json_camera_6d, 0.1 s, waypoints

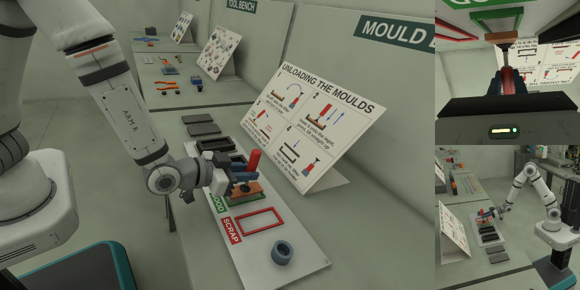R 84 68 539, 89 4 46, -36 -57 74, 22. Base. Camera 452, 9 -81 -58
{"arm": {"position": [0.084, 0.068, 0.539], "rotation": [-0.290, 0.823, 0.488, -0.356, -0.566, 0.743], "gripper": 0.022}, "base": [0.000, 0.000, 0.000]}

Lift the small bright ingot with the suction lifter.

{"arm": {"position": [0.084, 0.068, 0.538], "rotation": [-0.279, 0.831, 0.481, -0.362, -0.555, 0.749], "gripper": 0.012}, "base": [0.001, 0.000, 0.000]}
